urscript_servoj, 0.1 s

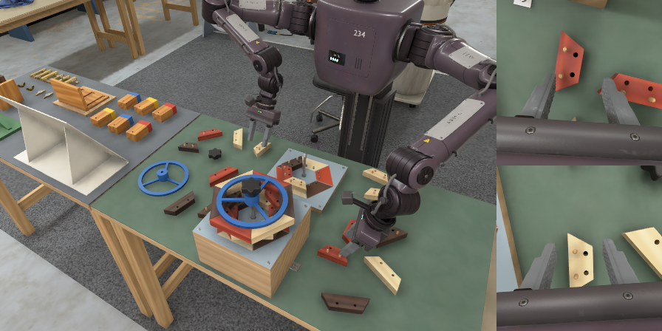R joints 109 49 -124 136 -62 -29 -12, 398 -164 58, 40 3 -91, 6 -100 0, 52. L joints 104 51 -124 76 -50 30 -130, 586 299 55, 12 -39 -91, -95 -30 0, 52. Torso joints 710. Base. Camera 1152 515 822, -54 -53 -65, -66 75 -5
servoj([1.9007, 0.8500, -2.1613, 2.3786, -1.0906, -0.4998, -0.2117]) # right
rq_move(135) # right
servoj([1.8113, 0.8891, -2.1711, 1.3344, -0.8733, 0.5259, -2.2637]) # left
rq_move(136) # left
set_torso([0.710])
set_base([0.000, 0.000, 0.0000])

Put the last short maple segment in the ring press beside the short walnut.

servoj([1.9009, 0.8536, -2.1624, 2.3784, -1.0888, -0.4996, -0.2159]) # right
servoj([1.8114, 0.8887, -2.1706, 1.3349, -0.8730, 0.5247, -2.2626]) # left
set_base([-0.001, 0.020, -0.0639])
